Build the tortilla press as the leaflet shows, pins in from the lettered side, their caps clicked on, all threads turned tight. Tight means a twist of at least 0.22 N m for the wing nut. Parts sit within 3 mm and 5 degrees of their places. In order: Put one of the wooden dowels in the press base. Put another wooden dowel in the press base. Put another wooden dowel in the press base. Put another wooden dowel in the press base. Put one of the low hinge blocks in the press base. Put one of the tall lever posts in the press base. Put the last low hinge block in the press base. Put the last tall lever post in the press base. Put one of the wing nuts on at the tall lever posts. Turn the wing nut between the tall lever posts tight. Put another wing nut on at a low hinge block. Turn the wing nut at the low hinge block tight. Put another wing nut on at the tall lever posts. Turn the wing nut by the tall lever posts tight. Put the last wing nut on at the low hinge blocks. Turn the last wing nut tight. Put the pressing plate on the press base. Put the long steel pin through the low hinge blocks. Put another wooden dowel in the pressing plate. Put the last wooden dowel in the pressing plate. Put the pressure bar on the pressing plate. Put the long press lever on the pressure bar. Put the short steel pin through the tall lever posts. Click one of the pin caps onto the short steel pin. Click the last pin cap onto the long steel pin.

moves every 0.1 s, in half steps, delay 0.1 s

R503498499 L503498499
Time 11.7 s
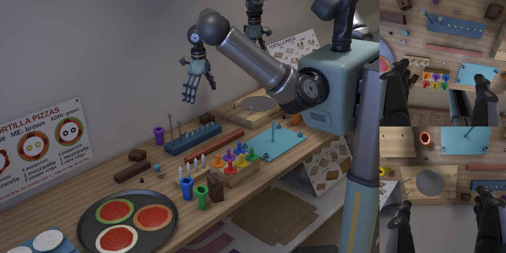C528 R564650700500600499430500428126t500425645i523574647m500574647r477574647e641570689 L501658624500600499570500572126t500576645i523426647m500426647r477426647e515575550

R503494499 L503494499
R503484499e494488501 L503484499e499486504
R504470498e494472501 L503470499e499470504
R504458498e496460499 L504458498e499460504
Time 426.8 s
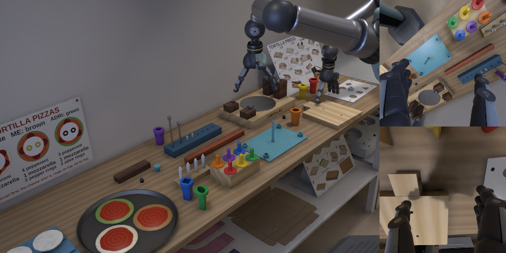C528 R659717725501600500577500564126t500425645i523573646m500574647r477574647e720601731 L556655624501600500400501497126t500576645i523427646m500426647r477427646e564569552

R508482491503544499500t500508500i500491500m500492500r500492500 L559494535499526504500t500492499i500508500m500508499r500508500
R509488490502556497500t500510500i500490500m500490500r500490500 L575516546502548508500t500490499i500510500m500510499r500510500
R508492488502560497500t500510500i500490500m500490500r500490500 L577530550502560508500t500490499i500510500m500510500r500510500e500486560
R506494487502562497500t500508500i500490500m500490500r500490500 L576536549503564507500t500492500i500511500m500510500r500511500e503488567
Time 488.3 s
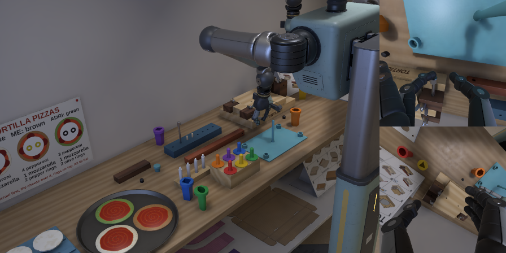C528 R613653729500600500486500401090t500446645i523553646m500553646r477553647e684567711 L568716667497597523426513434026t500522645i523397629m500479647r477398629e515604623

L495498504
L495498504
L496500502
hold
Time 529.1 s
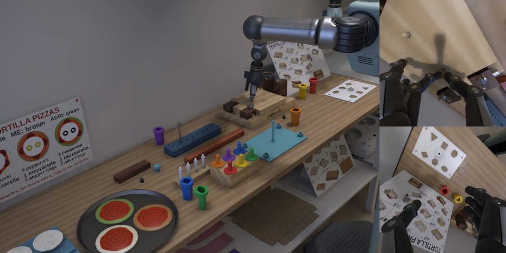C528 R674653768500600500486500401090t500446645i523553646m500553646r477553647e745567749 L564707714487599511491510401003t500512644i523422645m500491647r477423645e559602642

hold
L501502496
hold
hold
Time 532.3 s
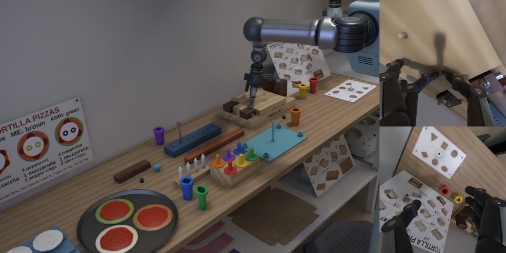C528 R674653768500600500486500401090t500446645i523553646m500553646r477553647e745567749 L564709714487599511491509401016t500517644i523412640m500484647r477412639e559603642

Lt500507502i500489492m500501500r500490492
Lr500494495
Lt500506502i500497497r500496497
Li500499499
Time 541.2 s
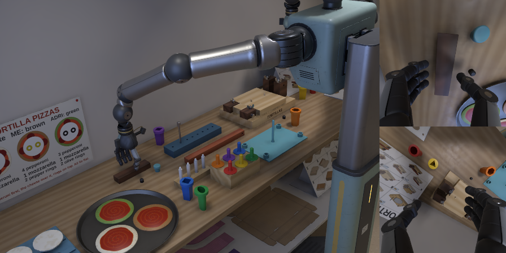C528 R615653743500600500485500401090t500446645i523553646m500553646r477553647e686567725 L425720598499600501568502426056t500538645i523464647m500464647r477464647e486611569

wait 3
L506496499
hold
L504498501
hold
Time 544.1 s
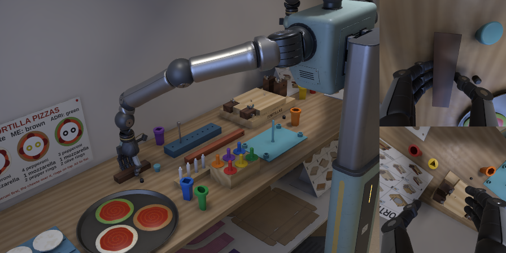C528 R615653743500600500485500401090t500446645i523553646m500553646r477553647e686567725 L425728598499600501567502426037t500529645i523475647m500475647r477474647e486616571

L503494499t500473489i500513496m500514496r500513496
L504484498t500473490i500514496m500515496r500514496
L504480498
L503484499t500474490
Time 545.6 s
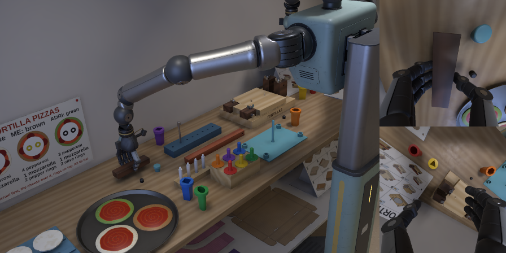C528 R615653743500600500485500401090t500446645i523553646m500553646r477553647e686567725 L425719598499600501567502426034t500527644i523475647m500475647r477475646e486610566

L504470498
hold
hold
hold
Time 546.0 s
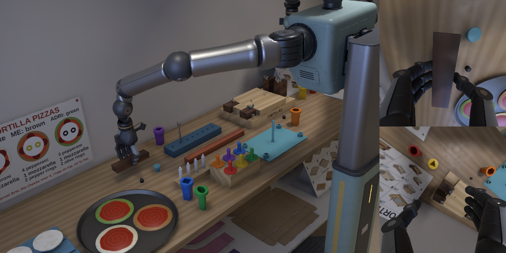C528 R615653743500600500485500401090t500446645i523553646m500553646r477553647e686567725 L425714598499600501567502426034t500527644i523475647m500475647r477475646e486608565

hold
B496494500
B490484500
B483472501
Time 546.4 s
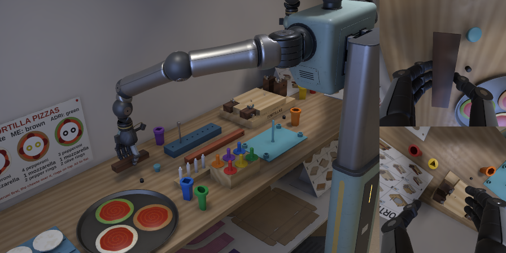C528 R616653743500600500485500401090t500446645i523553646m500553646r477553647e689567725 L426716598500600501567501426034t500527644i523475647m500475647r477475646e489608566

B477462501
B472454501
B468449500
L506498499499500502500 B467448501
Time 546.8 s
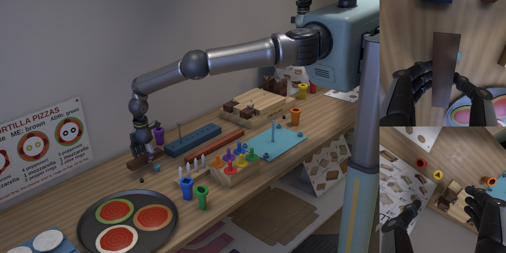C528 R637653747500600500486500401090t500446645i523553646m500553646r477553647e711568729 L447714601499600501567502426034t500527644i523475647m500475647r477475646e511607569

L499502497 B468448501
B470451501
B474458500
B479467500
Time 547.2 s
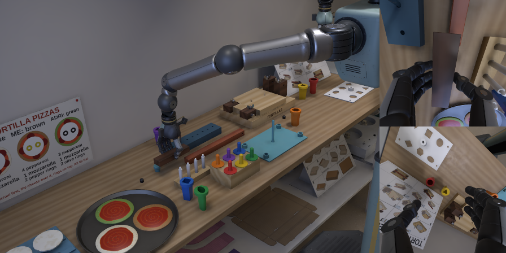C528 R662653751500600500486500401090t500446645i523553646m500553646r477553647e735567734 L473714605498600501567502426034t500527644i523475647m500475647r477475646e536608573

L498500499 B485476500
B492487500
hold
hold
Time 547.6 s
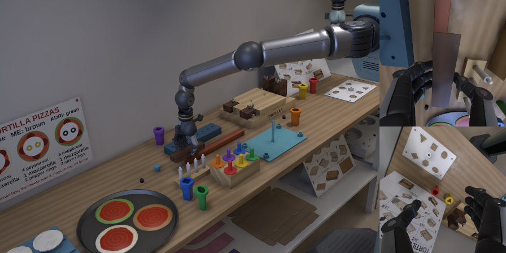C528 R673653753499600500486500401090t500446645i523553646m500553646r477553647e742567735 L484714607498600501567502426034t500527644i523475647m500475647r477475646e544608575

hold
hold
hold
hold
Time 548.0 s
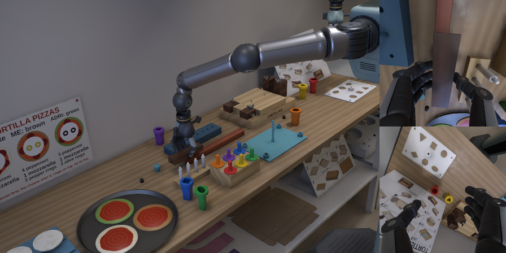C528 R671653753500600500486500401090t500446645i523553646m500553646r477553647e743567735 L482715607499600501567502426034t500527644i523475647m500475647r477475646e543608574

hold
hold
hold
hold
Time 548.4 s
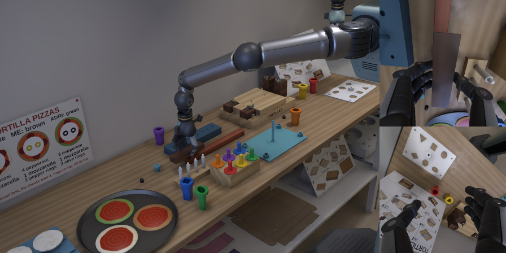C528 R672653753500600500486500401090t500446645i523553646m500553646r477553647e743567735 L483715607499600501567502426034t500527644i523475647m500475647r477475646e543608575

L512476511
L526456525
L544454549
L560464572
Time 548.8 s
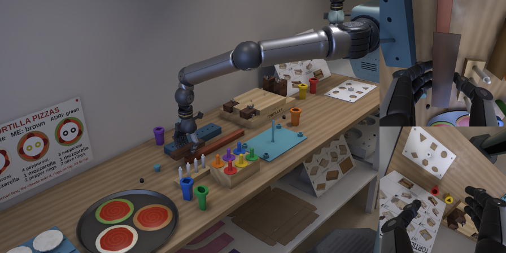C528 R672653753500600500486500401090t500446645i523553646m500553646r477553647e743567735 L488708613498600501567502426034t500527644i523475647m500475647r477475646e543604572

L567470584
L568476585e496486527
L567480586e494488537
L568480585501502498500e496492541
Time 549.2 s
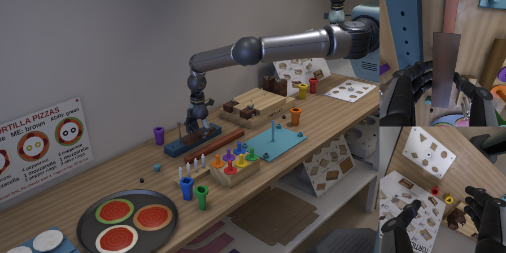C528 R672653753500600500486500401090t500446645i523553646m500553646r477553647e743567735 L502703631498600501567502426034t500527644i523475647m500475647r477475646e543601576

L571482584e497492547
L571482584
L568482585
L568484585
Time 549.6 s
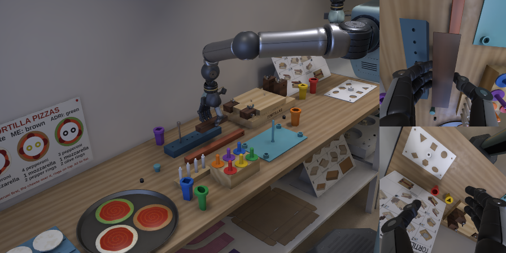C528 R672653753500600500486500401090t500446645i523553646m500553646r477553647e743567735 L515700647499600501566502425034t500527644i523475647m500475647r477475646e543599585

L570486586
L568486585e510498572
L567486584e515494578
L567484584e518498577
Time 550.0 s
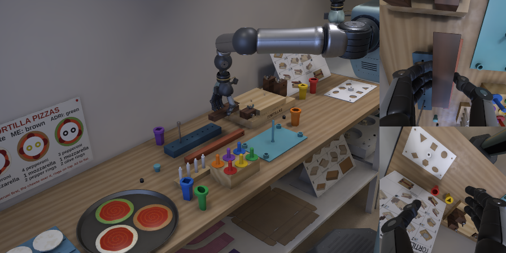C528 R672653753500600500486500401090t500446645i523553646m500553646r477553647e743567735 L529698666499600501567501425034t500527644i523475647m500475647r477475646e545599600

L569486583503502499500e526488580
L569488583e531484583
L568486585e539488589
L567490584
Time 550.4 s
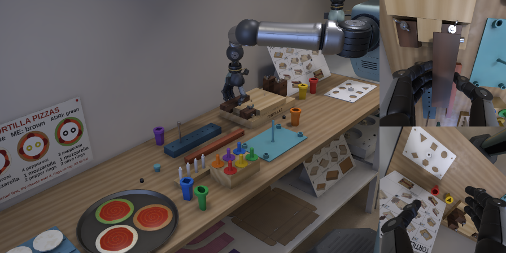C528 R672653753500600500486500401090t500446645i523553646m500553646r477553647e743567735 L544695685499600501566502425034t500527644i523475647m500475647r477475646e551596617

L568488585
L568492582
L567494584
L568498582500502500500
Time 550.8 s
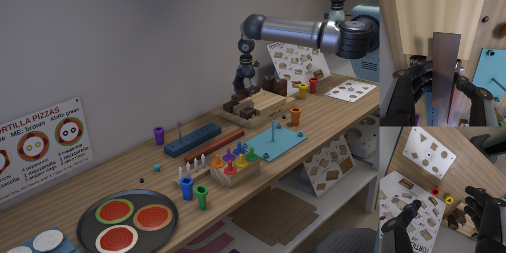C528 R672653753500600500486500401090t500446645i523553646m500553646r477553647e743567735 L560693706499600501566502425034t500527644i523475647m500475647r477475646e562598635

L565510578e582516587
L561520575e589524582
L538528547e568530553
L517534518e540528530
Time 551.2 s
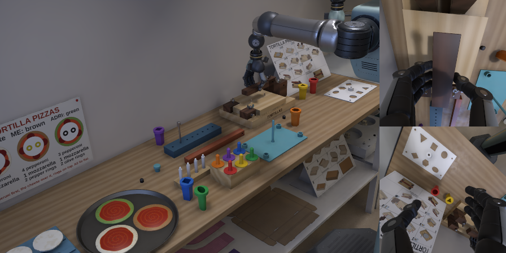C528 R672653753500600500486500401090t500446645i523553646m500553646r477553647e743567735 L572697721499600501565501424034t500527644i523475647m500475647r477475646e579602651

L503526499
L499512494
L497504493
L501500496t500475491i500515495m500515495
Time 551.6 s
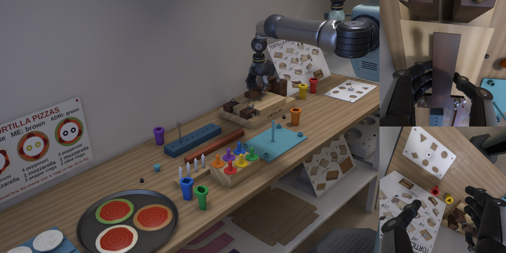C528 R672653753500600500486500401090t500446645i523553646m500553646r477553647e743567735 L573702722499600501565501424034t500527644i523475647m500475647r477475646e580605652

hold
hold
hold
hold
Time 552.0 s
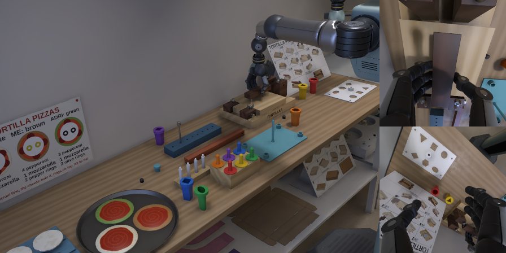C528 R672653753500600500486500401090t500446645i523553646m500553646r477553647e743567735 L573702723499600501565502424034t500527644i523475646m500475646r477475646e580605652

hold
hold
L499498494
L500498493
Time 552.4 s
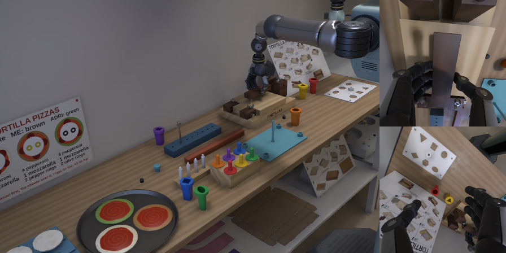C528 R672653753500600500486500401090t500446645i523553646m500553646r477553647e743567735 L573702722499600501565502424034t500527644i523475646m500475646r477475646e580605651

hold
hold
hold
L502504497
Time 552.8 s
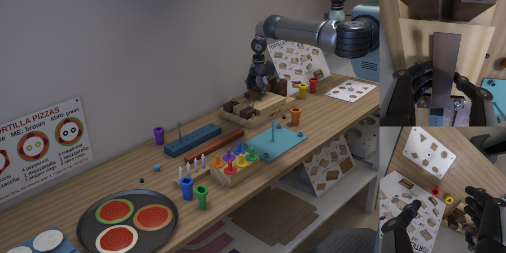C528 R672653753500600500486500401090t500446645i523553646m500553646r477553647e743567735 L573702722499600501565502424034t500527644i523475646m500475646r477475646e580605651

L504510498
L505510496
L502506497
L502502497503498499500
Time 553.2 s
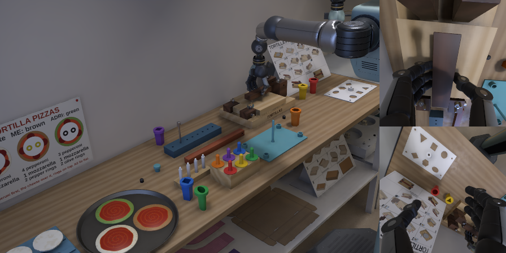C528 R672653753500600500486500401090t500446645i523553646m500553646r477553647e743567735 L574705723499600501565502424034t500527644i523475646m500475646r477475646e581606652

hold
L500498493500500500500
hold
hold
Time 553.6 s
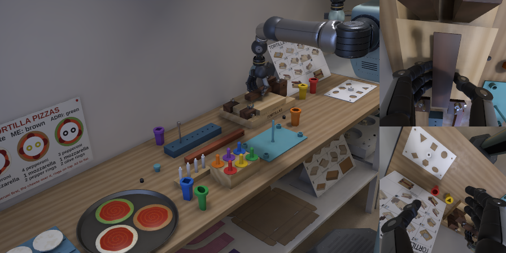C528 R672653753500600500486500401090t500446645i523553646m500553646r477553647e743567735 L574705722499600502566502425034t500527644i523475646m500475646r477475646e580606651

hold
L501498496
hold
L501498496
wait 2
L501500496
L499502497
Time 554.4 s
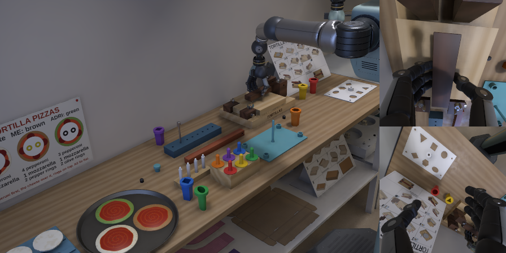C528 R672653753500600500486500401090t500446645i523553646m500553646r477553647e743567735 L574705723499600502566502425034t500527644i523475646m500475646r477475646e580607651

L498502496
L499502494
L499502494
L499502494
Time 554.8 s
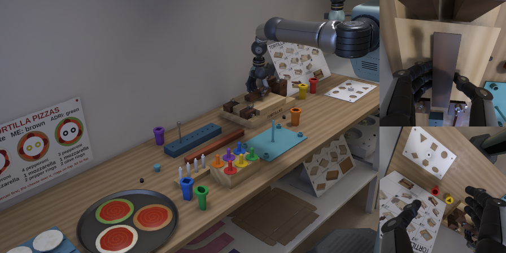C528 R672653753500600500486500401090t500446645i523553646m500553646r477553647e743567735 L573706723499600502566502425034t500527644i523475646m500475646r477475646e581608652

L501502496
L501502496
L501502496
hold
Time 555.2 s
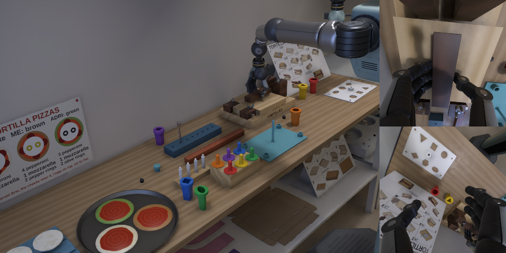C528 R672653753500600500486500401090t500446645i523553646m500553646r477553647e743567735 L573707723499600502566502425034t500527644i523475646m500475646r477475646e581608652

hold
hold
L502500494
L502504494
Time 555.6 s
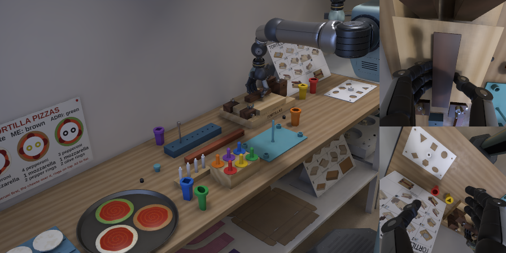C528 R672653753500600500486500401090t500446645i523553646m500553646r477553647e743567735 L573707723499600502566502425034t500527644i523475646m500475646r477475646e581608652

L501506496
L501506496
L501504496
L501502496
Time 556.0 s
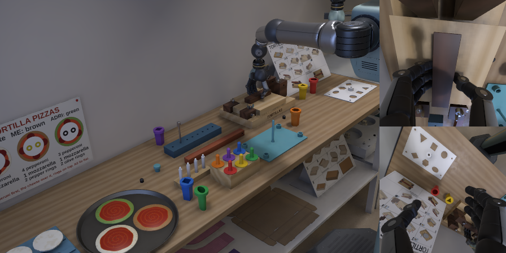C528 R672653753500600500486500401090t500446645i523553646m500553646r477553647e743567735 L573709723499600502566502425034t500527644i523475646m500475646r477475646e582610652

L501500496
hold
hold
L499500497
L499500497500498500500
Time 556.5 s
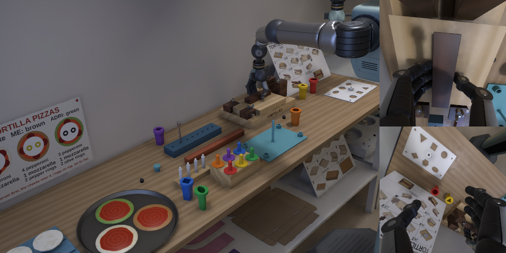C528 R672653753500600500486500401090t500446645i523553646m500553646r477553647e743567735 L573709723499600502566502425034t500527644i523475646m500475646r477475646e582610652

L499498497500496500500
L498498499
hold
hold
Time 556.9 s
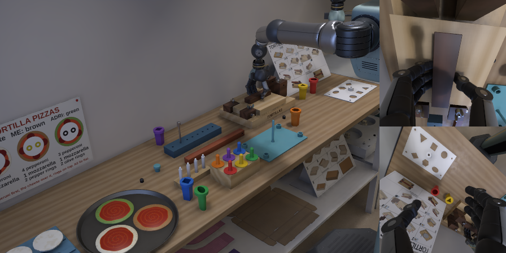C528 R672653753500600500486500401090t500446645i523553646m500553646r477553647e743567735 L573709723499600501567502426034t500527645i523476646m500475646r477475646e583610653

L498498496
hold
hold
hold
hold
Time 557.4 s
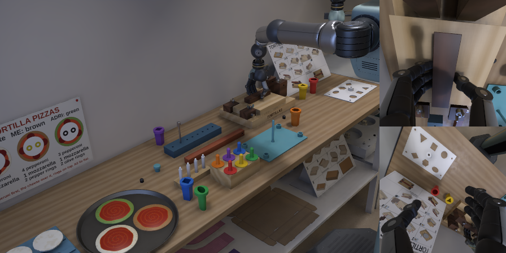C528 R672653753500600500486500401090t500446645i523553646m500553646r477553647e743567735 L573709723499600501567502426034t500527645i523476646m500475646r477475646e583610653

Lt500487496i500507498m500507498r500507498
Lt500501500i500501500m500501500r500501500
Li500499500m500499500r500499500
hold
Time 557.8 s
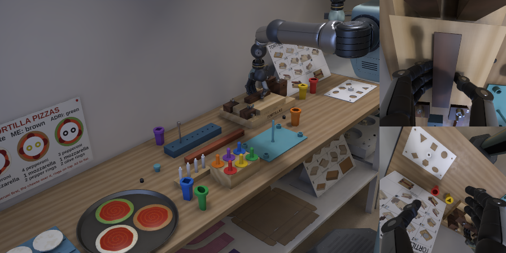C528 R672653753500600500486500401090t500446645i523553646m500553646r477553647e743567735 L573709723499600501567502426037t500529645i523475646m500474646r477474646e583610653

Lt500499500i500499500m500499500r500499500
L501500496t500501500i500499500m500499500r500499500
Lt500504500i500495500m500495500r500495500
Lt500508500i500493500m500493500r500493500
hold
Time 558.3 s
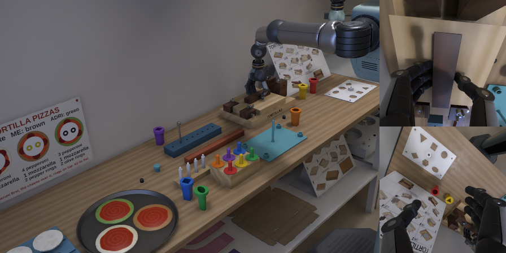C528 R672653753500600500486500401090t500446645i523553646m500553646r477553647e743567735 L573709723499600501567502426045t500533645i523470646m500470647r477470647e583610653

Lt500503500i500496500
hold
Lm500499500
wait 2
L500472493500504500500t500497500i500503500m500503500r500503500
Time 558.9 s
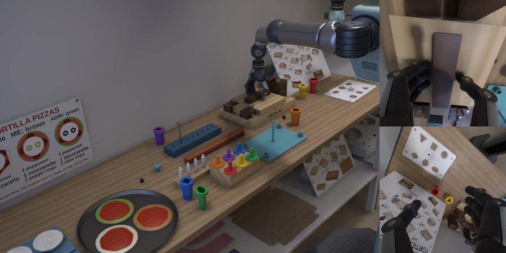C528 R672653753500600500486500401090t500446645i523553646m500553646r477553647e743567735 L573709723499600501567502426052t500536645i523466646m500466646r477467646e583610653

L496448488500512500500t500495500i500502500r500502500
L486444471500532500500t500499500i500501500m500501500r500501500
L477456455500552500500t500498500i500501500m500501500r500501500
L467468446500562500500e449456458
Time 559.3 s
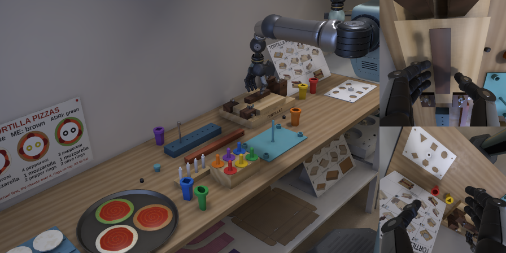C528 R672653753500600500486500401090t500446645i523553646m500553646r477553647e743567735 L570699719499600502548502412047t500533645i523468646m500468647r477468646e574602647

L463482441500564500500t500499500
L464492439498564499500
L464496439498564499500
L464498439500564500500
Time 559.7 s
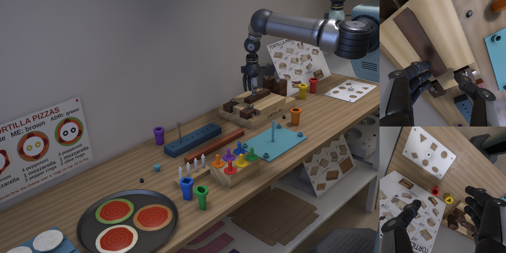C528 R672653753500600500486500401090t500446645i523553646m500553646r477553647e743567735 L562697706500600502502502400046t500533645i523469646m500469647r477469646e564594636

L464498439500564500500
L462500438500564500500e477474463
L462502438500564500500e475486459
L464504439500564500500e475498459
